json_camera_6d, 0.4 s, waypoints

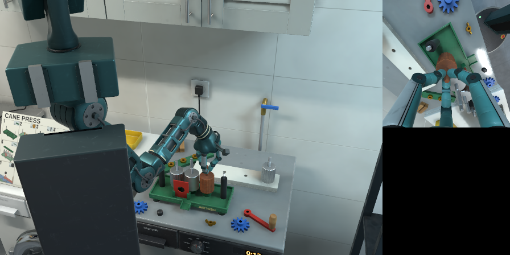R 59 151 1468, 2 84 54, -97 13 -18, 4, tips 0 -9 152, 10 6 152, -9 5 153. Base. Camera 1929, -2 -84 -54
{"arm": {"position": [0.059, 0.151, 1.468], "rotation": [0.223, 0.518, -0.826, -0.975, 0.134, -0.179], "gripper": 0.004, "thumb": [0.000, -0.009, 0.152], "index": [0.010, 0.006, 0.152], "middle": [-0.009, 0.005, 0.153]}, "base": [0.000, 0.000, 0.000]}

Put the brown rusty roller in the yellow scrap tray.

{"arm": {"position": [0.063, 0.123, 1.461], "rotation": [0.223, 0.519, -0.825, -0.975, 0.137, -0.178], "gripper": 0.035, "thumb": [0.000, 0.020, 0.131], "index": [-0.024, -0.014, 0.121], "middle": [0.027, -0.016, 0.120]}, "base": [0.000, 0.000, 0.000]}
